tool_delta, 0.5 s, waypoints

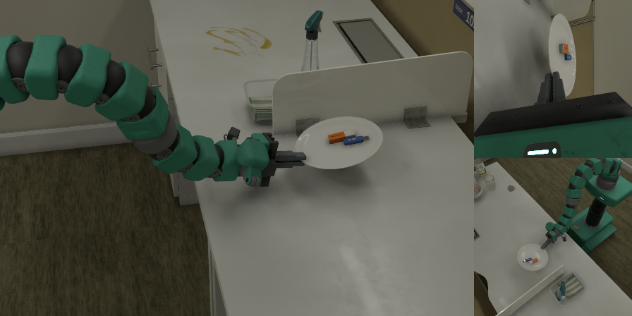R 129 970 1467, 91 21 35, 19 -98 9, 3. Camera 1778, -1 55 84, 100 1 0

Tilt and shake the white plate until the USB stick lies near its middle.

R500500492496500501497
